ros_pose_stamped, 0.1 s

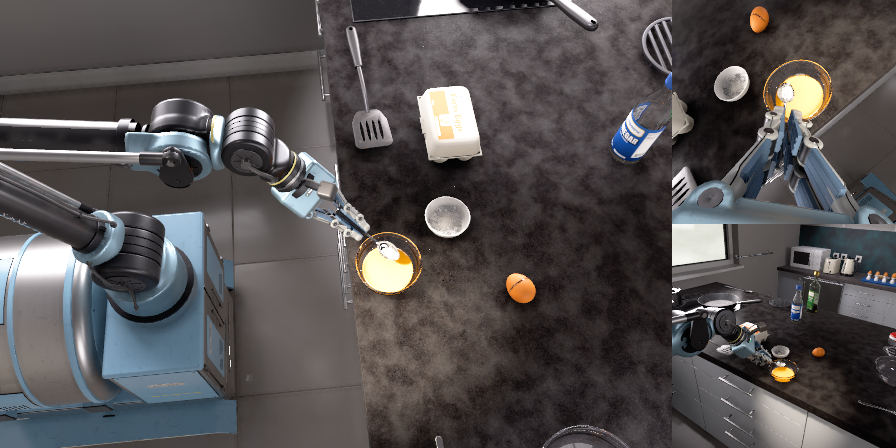R 708 -78 1015, 60 -22 -77, -70 -60 -38, 7. Camera 650 -552 1980, 3 44 -90, 100 -9 -2
pose: {position: {x: 0.7078, y: -0.0775, z: 1.0154}, orientation: {x: -0.831, y: 0.442, z: -0.334, w: 0.048}}
gripper: {position: 0.0071}

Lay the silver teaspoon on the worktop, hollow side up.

pose: {position: {x: 0.7084, y: -0.0844, z: 1.0172}, orientation: {x: -0.780, y: 0.530, z: -0.293, w: 0.158}}
gripper: {position: 0.0052}
